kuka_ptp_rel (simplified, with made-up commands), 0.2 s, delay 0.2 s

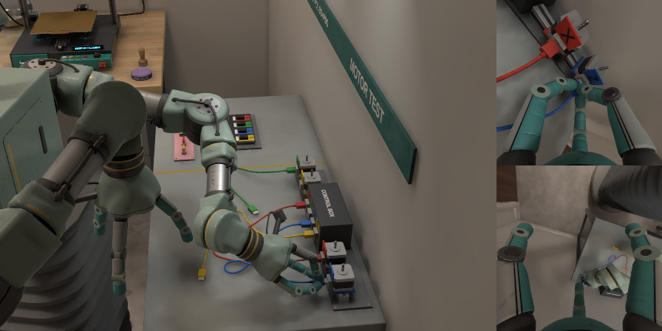R joints 112 51 -78 117 -116 139 109, 381 -245 296, 0 0 -100, 0 100 0, 142, tips 0 -82 147, 71 41 147, -71 41 147. L joints 83 3 -107 83 58 -98 -43, 662 -19 51, 81 15 -57, 56 10 82, 5, tips 0 3 144, 13 -5 145, -12 -5 145. Torso joints 368. Base. Camera 650 -931 914, -11 83 -55, 99 13 -1

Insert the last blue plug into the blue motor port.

R: PTP_REL {A1 -0.01, A2 -0.01, A3 -0.04, A4 -0.06, A5 -0.02, A6 -0.02, A7 -0.05}
L: PTP_REL {A1 -0.08, A2 -0.10, A3 -0.02, A4 -0.32, A5 -0.13, A6 0.26, A7 -0.19}
L: GRIP(0.0)
